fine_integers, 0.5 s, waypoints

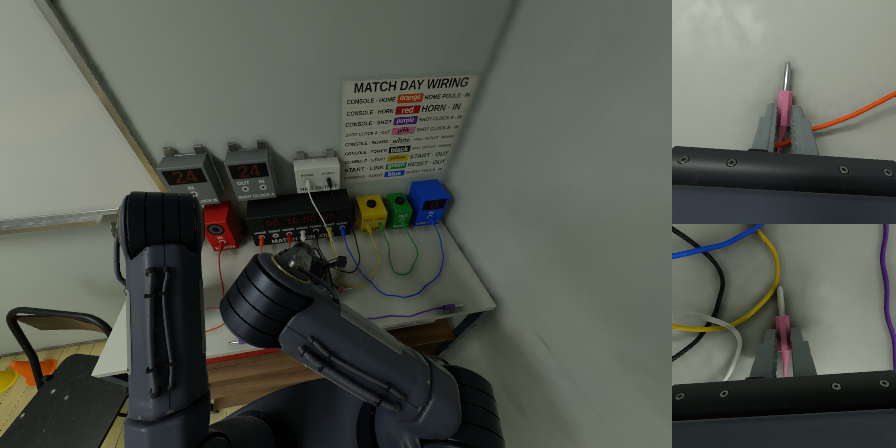R 430 -72 15, 2 -42 -91, -100 -4 -1, 13. L 434 423 15, 0 43 -90, 100 -1 0, 13. Base. Camera 52 -11 725, 68 -11 -72, -16 -99 0
43014,-7183,1517,20234,-19469,4556,1323,43416,42266,1516,-19897,-19652,-4413,1342,0,0,0

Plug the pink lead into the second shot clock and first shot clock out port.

36901,-3212,10155,26188,-14318,6751,39,36760,40875,10237,-25194,-13798,-5642,47,-11,-6,-2
